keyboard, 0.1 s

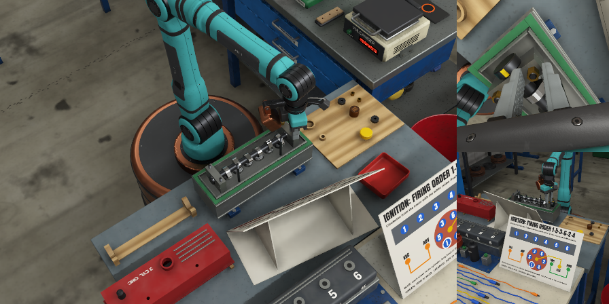R 106 1390 1063, 0 100 0, 16 0 -99, 23. Camera 1553, -6 81 58, 100 7 0

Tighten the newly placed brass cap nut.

> q11
